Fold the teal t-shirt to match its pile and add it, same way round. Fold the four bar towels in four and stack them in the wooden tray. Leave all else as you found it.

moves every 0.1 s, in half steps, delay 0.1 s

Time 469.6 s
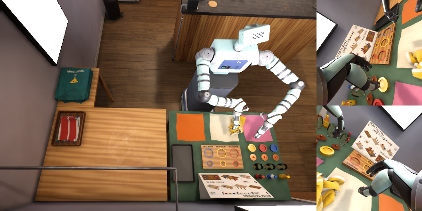C568 R669832341511599487486489402042t512512604i518567605m503567605e593778382 L713831324505599483562510578042t512488605i518433606m504433606e772768403

R480502515503470502500e456490503 L498498530504508501500
R480504515504470501500m500501500e460488504 L499498529504508501500m500499500
R481504513504468501500 L498500528504506501500
R479504512503468502500 L498500528504506501500
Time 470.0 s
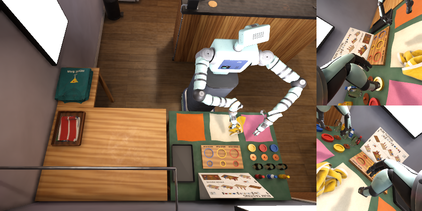C568 R666833344512599492506491401043t512511604i518567605m503568605e586776383 L714831329503599486566508575044t512489605i518433606m503433606e774767405

R482506512502468504500 L498500528506506499500
R482506512501470506500 L498500528506506499500
R484508513501470506500 L497500525504506501500
R485508511501468506500 L496502527504506501500
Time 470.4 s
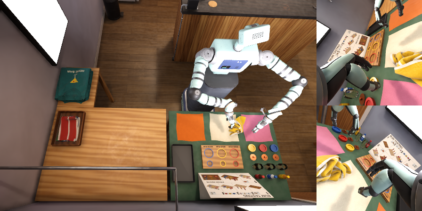C568 R662835346510599496531493405044t512511604i518567605m503568605e579775384 L713832335503599489569506572044t512489605i518433606m503432606e776766407

R485508511499468504500 L496504527506506502500
R485510511500470503500 L494504525506506502500
R483512510502470504500 L493506527504506501500
R485512511501468506500 L493506527504506501500
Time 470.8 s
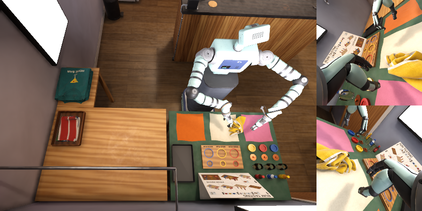C568 R659838349507600498553495415044t512511604i518567605m503568605e573774386 L713834340501600493572504569044t512489605i518433606m503432606e777766409

R486510510499468504500 L493506524504504501500
R486512510499470504500e500480497 L493508524504504501500
R489512509501470506500e502478497 L493508524504506501500
R489512509501470506500e505482496 L491508523506506499500
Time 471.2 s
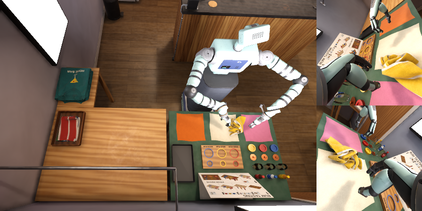C568 R656841350504600499572497430044t512511604i518567605m503568605e571770386 L711836346501600496575502566044t512489605i518433606m503432606e778766410

R490510507499476504500 L492506519504504501500
R493508507500482503500 L494504515504504501500
L496500509
R499498502
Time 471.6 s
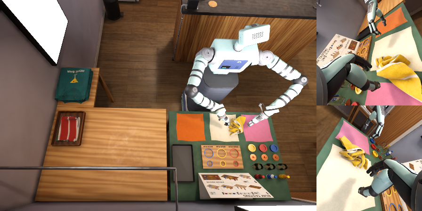C568 R654844352500600500583500445044t512511604i518567605m503568605e572767386 L710838350500600500577500563044t512489605i518433606m503432606e778767411

hold
hold
L497498508496494502500
L496498517493486503500
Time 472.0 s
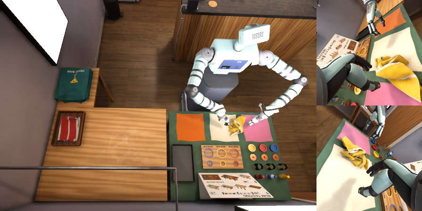C568 R654844352500600500584500445044t512511604i518567605m503568605e572767386 L710838350500600500577500564044t512489605i518433606m503432606e778767411

L493498524489480505500
L491500530487474508500m500501500
L491500530487472508500
L489500529487472508500t501499500i500501500
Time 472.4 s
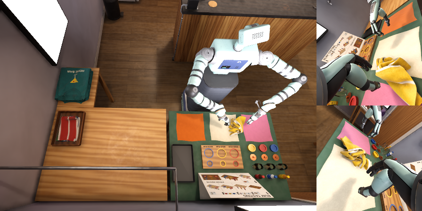C568 R654844352500600501584500445044t512511604i518567605m503568605e572767386 L709839355496600492565509575044t512489605i518433606m503432606e781770416

L488502528485470507500
L488504528484470508500m500501500
L489504526484470508500
L487504525487472508500t500499500i500501500e495554521
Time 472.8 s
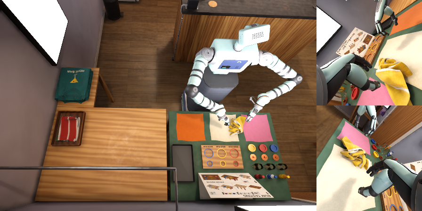C568 R654844352500600501584500445044t512511604i518567605m503568605e572767386 L706840360493598480546521586042t513488605i518433606m503433606e783781423

L488504524487472508500e490552517
L487506522485472507500m500501500
L487506522485470507500
L485508524485470507500
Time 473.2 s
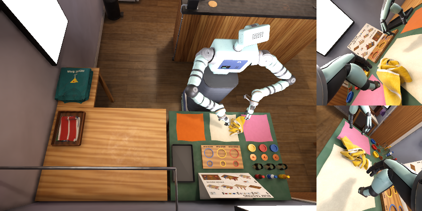C568 R654844352500600501584500445044t512511604i518567605m503568605e572767386 L704841364493595468525532591041t513487605i518434606m503434606e781793428

L484510523483472503500
L482512522481474499500
L479518522480474498500
L477522523481474496500
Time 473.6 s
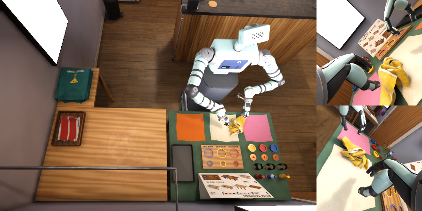C568 R654844352500600501584500445044t512511604i518567605m503568605e572767386 L701844368500590455504545589041t513487605i518434606m503435606e774810434

L478526521482472497500e438566529
L479528519481472499500
L480532518480474498500
L482536514481474496500
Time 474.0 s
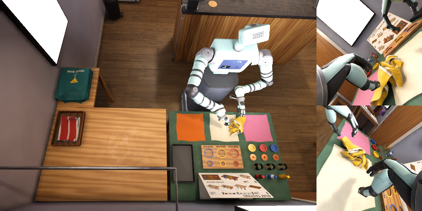C568 R654844352500600501584500445044t512511604i518567605m503568605e572767386 L697850372512582444486557581041t513487605i518434606m503435606e761825442

L487536511482474497500
L493536507482474497500
L498532496485480497500
L503526490488488496500e473510493
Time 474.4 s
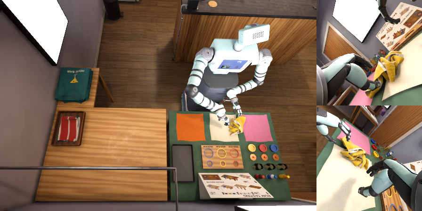C568 R654844352500600500584500445044t512511604i518567605m503568605e572767386 L695858373526574437473568568041t513487605i518434606m503435606e747834449

L504514491494494498500
hold
L502498501500500500500
hold
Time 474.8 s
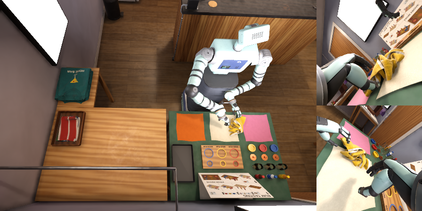C568 R654844352500600500584500445044t512511604i518567605m503568605e572767386 L696861372529571435471571564041t513487605i518434606m503435606e743835448

hold
L502498497
L504498491
L506498485
L507500480
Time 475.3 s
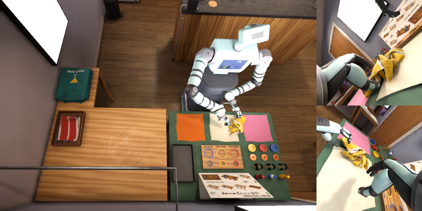C568 R654844352500600501584500445044t512511604i518567605m503568605e572767386 L696861370529571435471571565041t513487605i518434606m503435606e743835447

L506500477
L506500477
L508498479
L508498479
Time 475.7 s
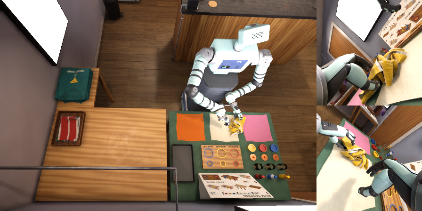C568 R654844352500600501584500445044t512511604i518567605m503568605e572767386 L698862365529571435471571565041t513487605i518434606m503435606e743835444

L507500483
L504500488
hold
hold
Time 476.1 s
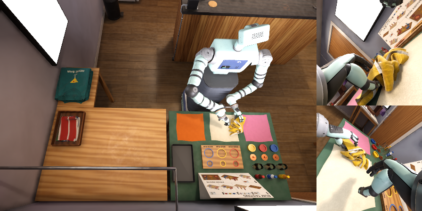C568 R654844352500600501584500445044t512511604i518567605m503568605e572767386 L699862361529571435471571565041t513487605i518434606m503435606e744834442

hold
Lt500497500i500503500m500502500
L500496503t500495499i500504499m500502499
Lt500488498i500509498m500505498
Lt501482496i499512497m500507498
L499496502m500506499
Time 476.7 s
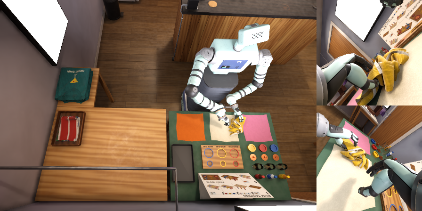C568 R654844352500600501584500445044t512511604i518567605m503568605e572767386 L699862361529571435471571565031t513482604i518439605m503437605e744834442

Lt501489498i500507499m500506500
L499494502i500505500m500505500
Li500504500m500504500
L500496503t499500501i500502500m500503500
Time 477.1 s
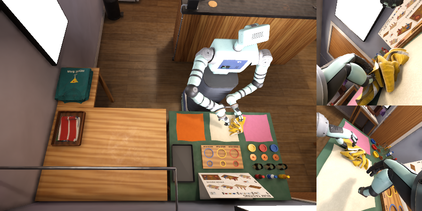C568 R654844352500600501584500445044t512511604i518567605m503568605e572767386 L699862361529571435471571565007t514466601i517450603m503445604e744834442

L500496503t499502501
Lt499504502i500498501m500500501
L499496502t499508503i500495503
L499494502t500502501i500497501
Lt501493498i500504499m500503499
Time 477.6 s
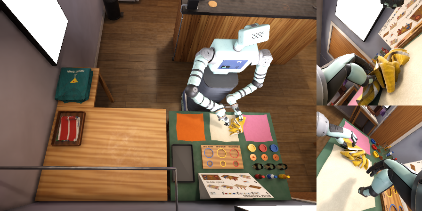C568 R654844352500600501584500445044t512511604i518567605m503568605e572767386 L699862361529571435471571565011t513471604i517448605m503447605e744834442

L500496503t502484494i500510496m500505498
L500496503t501485495i500509497m500505499
Lm500503499
Li500507498m500502500
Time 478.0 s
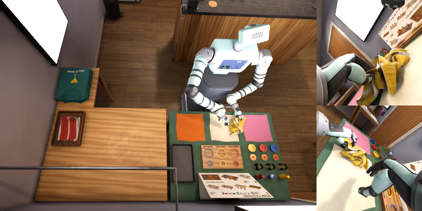C568 R654844352500600501584500445044t512511604i518567605m503568605e572767386 L699861361529571435471571565000t514463602i518452604m503452603e744834442

L500496503t501490496i499508497m500502499
Li499509497e503498492
L499496502m500502500
L499494502t501490496m500502500
hold
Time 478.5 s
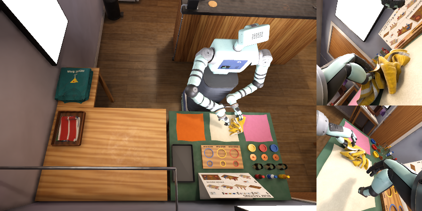C568 R654844352500600501584500445044t512511604i518567605m503568605e572767386 L699861361529571435471571565000t513463602i517452604m503453603e744834441

Lt501489495i500510496m500503499
hold
hold
Lt501489495
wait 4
L499492502
L500486500502500501500
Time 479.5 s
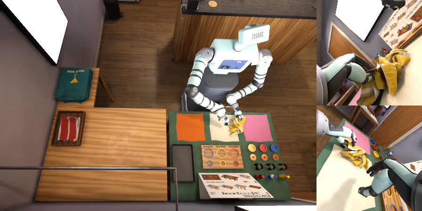C568 R654844352500600501584500445044t512511604i518567605m503568605e572767386 L699860362529571435471571565000t514462602i518452604m503455603e744834441

L498482499
L497478498502500501500
L498474496502500501500
L500474497504500501500
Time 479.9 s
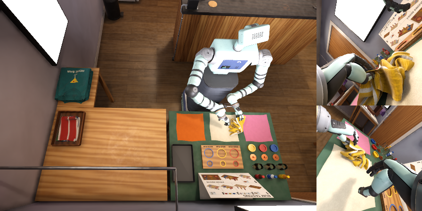C568 R654844352500600501584500445044t512511604i518567605m503568605e572767386 L698857361528572436471569566000t514462602i518452604m503455603e745834441

L500476497
L497476498502500501500
L497480498502500501500
L498484499
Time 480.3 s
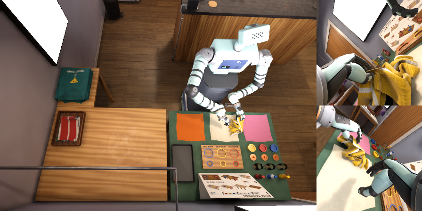C568 R654844352500600501584500445044t512511604i518567605m503568605e572767386 L698852360528574438470568567000t514462602i518452604m503455603e745833440

L500490500
hold
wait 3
L500498503498500499500
L500498503492500497500
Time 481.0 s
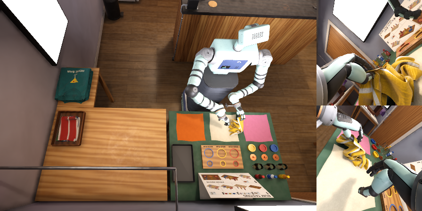C568 R654844352500600501584500445044t512511604i518567605m503568605e572767386 L698851359528574438470568567000t514462602i518452604m503455603e744833440

L500498503488500496500e502496494
L499500504485500494500
L499500504484500491500
L499500502483500493500
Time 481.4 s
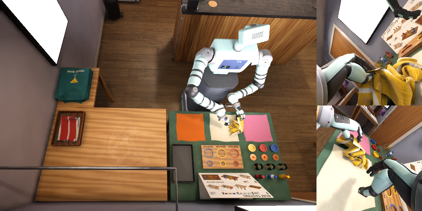C568 R654844352500600500584500445044t512511604i518567605m503568605e572767386 L698851360530568433472574562000t514462602i518452604m503455603e745833439

L499500502483500493500
L499500502483500493500
L499500504483500493500
L499500504485500494500
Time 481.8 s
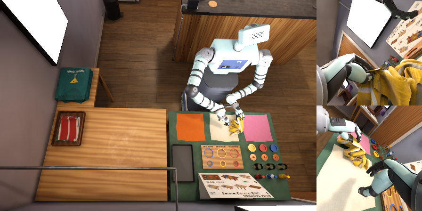C568 R654844352500600501584500445044t512511604i518567605m503568605e572767386 L698851359534557425477582552000t514462602i518452604m503455603e744833439

L500498503487500494500
L499498502491500496500
hold
L500498503498500499500
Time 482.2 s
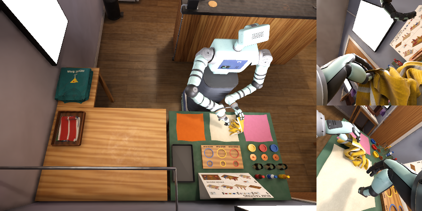C568 R654844352500600500584500445044t512511604i518567605m503568605e572767386 L698851360536548420480588543000t514462602i518452604m503455603e742834439

hold
hold
hold
L500494500t501490496i499509497
L501492498t500497499i499504499m500498501
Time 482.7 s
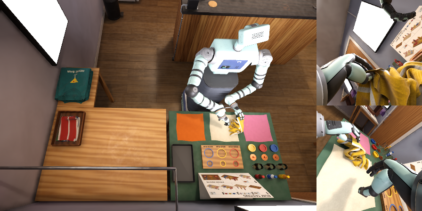C568 R654844352500600501584500445044t512511604i518567605m503568605e572767386 L698851360536547419481588543000t514462602i518452604m503455603e742834439

L501492498t499508502i499498501m500494502
L501492498t499510502i499496501
L501492498t500516502i500490501m500490501
L500492500t500511501i500492500m500493500
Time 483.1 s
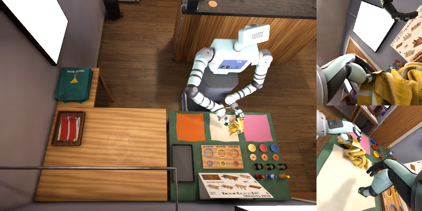C568 R654844352500600501584500445044t512511604i518567605m503568605e572767386 L698850359536547419481588543005t513468603i518451605m503450605e743834439

Lt500506500i500496500
hold
hold
hold
hold
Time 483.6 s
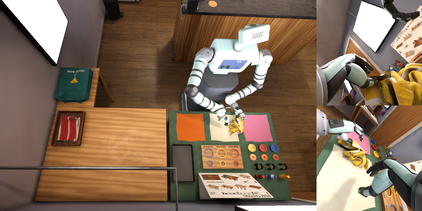C568 R654844352500600501584500445044t512511604i518567605m503568605e572767386 L698850359536547420481588543022t513478604i518444605m503443605e743834439

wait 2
Lt500499500i500501500
L502496501t501493499i500505499m500502500
Lt500498500i500502500m501500500
Lt500493498i500505498m500503499
Lt499501500i500501500m500502500
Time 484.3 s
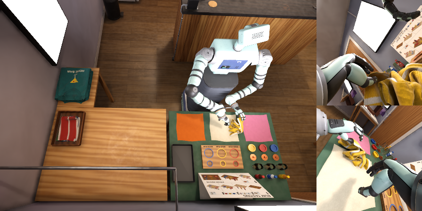C568 R654844352500600501584500445044t512511604i518567605m503568605e572767386 L698849359536547420481588543017t513475604i518447605m503444605e743833439

Lt500501500m500500501
Lt501496500i500503500m500501500
Lt500501501i500500501m500502500
Lt500499500i500501500
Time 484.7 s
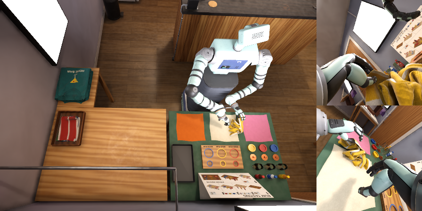C568 R654844352500600501584500445044t512511604i518567605m503568605e572767386 L698849359536547419481588543012t513472603i518449605m503446605e743833439

Lt501492498i500506498m500504499
L500498500t500498501i500501500m500503500
Lt500499500i500501500m500501500
Lt499503501i500498501m500500501
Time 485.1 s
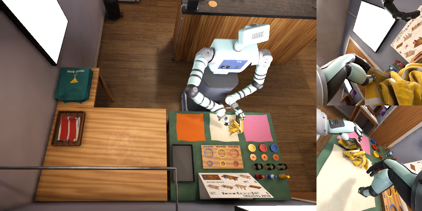C568 R654844352500600501584500445044t512511604i518567605m503568605e572767386 L698850358536547419481588543006t513469604i518452605m503449605e743833439

Lt500497499i500502500m500501500
Lt501491497i500505498m500503499
Lt500501500i500499500m500501500
Lt500497499i500502499m500502499
Lt501491497i499506498m500503499
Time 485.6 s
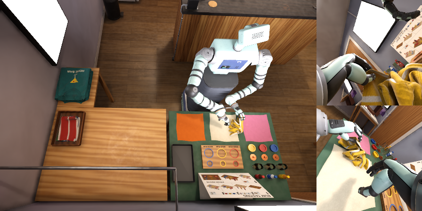C568 R654844352500600501584500445044t512511604i518567605m503568605e572767386 L698850358536547419481588543003t513467603i518452604m503451605e743833439

Lt501486495i499510497m500505498
hold
L502498501t501487495m500503499
Lt502486494i500510496
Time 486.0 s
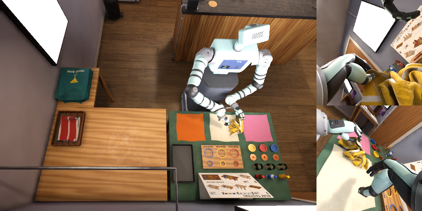C568 R654844352500600501584500445044t512511604i518567605m503568605e572767386 L699850358536547419481588543000t513465603i517454604m503455603e743833439

L500496500m500502500
Li500511496
Lt502486494
Lm500502499
Lt502486494
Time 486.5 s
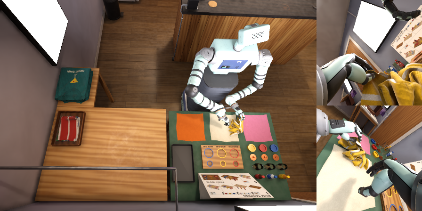C568 R654844352500600501584500445044t512511604i518567605m503568605e572767386 L699850358536547419481588543000t513464603i518455605m503456603e743833438

hold
hold
Lt502486494
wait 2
R496494502497500498500t500499500i499501500 L500488497502502501500
R490492503495500494500t500498500i499502500m500501500 L499476492506502502500e513490482
R485490504494502491500 L498464486509504504500
R483488503493504490500m500501500 L497456480511506505500
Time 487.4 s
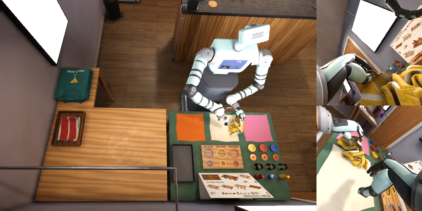C568 R652844352503600498584496445046t512510604i517569605m503569605e570768387 L698847357535550421480587546000t513464603i518455605m503456603e744832437

R483486503491504489500m500501500 L498452482514506505500
R482486504492504487500t500499500i500501500m500502500 L497450483514506505500
R484486506492504487500m500501500 L497450483514506505500i498511495
R485486504491502489500 L496450485513506506500e509486474
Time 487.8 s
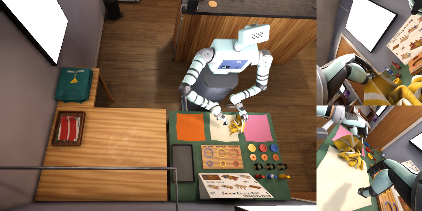C568 R648841352513599491581484443048t512509604i517570605m503570605e560773392 L698836352528561426479580557000t513464603i518455605m503456603e748829432

R488484504493502490500 L496448488509506504500e509484474
R489484502494502491500 L498450489509506501500m501502499e506486477
R489484502495502494500 L497450490508506503500e502488480
R489486505495502494500 L496450492508506503500e499490480
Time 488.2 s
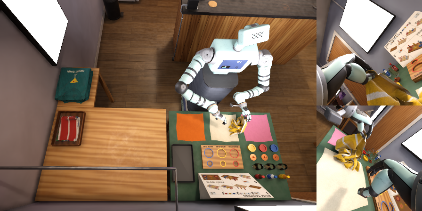C568 R646838352519597486579477443048t512509604i517570605m503570605e556775396 L697826349523566429480575563000t512464603i517455605m504456603e749826428

R490484503495502494500 L496448492506506502500e499488477
R489484502495502494500 L496450492507506500500
R492484504496502492500 L496450492507506500500
R492484504496502492500 L496448492506506502500
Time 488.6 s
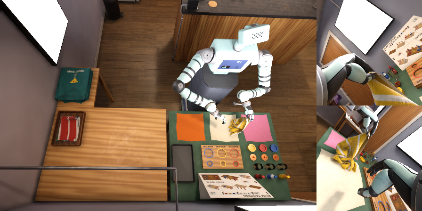C568 R644835352523596482577471443048t512509604i517570605m503570605e552776399 L696816347519571432482571568000t512464603i517454605m504456603e749824423

R490484503495502494500 L496448495506506502500
R493484503495502494500 L496448495506506502500e490488473
R493484503495502494500 L496448495508506503500e488486472
R493482503495502494500 L496448495508506503500e482488473
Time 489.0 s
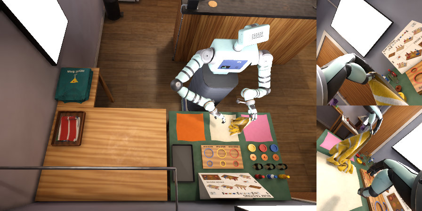C568 R642832352528594478574465443048t512509604i517570605m503570605e548778402 L694805346515574435485567573000t512464603i517454605m504456603e747822418

R493482503495502494500 L495446497506506502500m500503499e480488473
R493484503493502493500 L495448497506506502500e478488472
R495482504493502493500 L498448496506506502500t502486494
R495482504495502494500 L498448496507506500500
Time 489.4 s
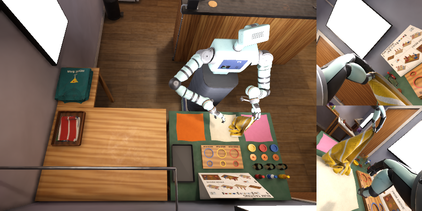C568 R641829352533591474571458443048t512509604i517570605m503570605e545780406 L693794344510578439487562577000t512464603i517454605m504456604e742820412

R496482502495502494500 L497448498506506499500
R496482502494502491500 L497448498504508501500
R495480504493500493500 L496448499504508501500e475480470
R495480504495500494500 L497448500504506501500e472476468
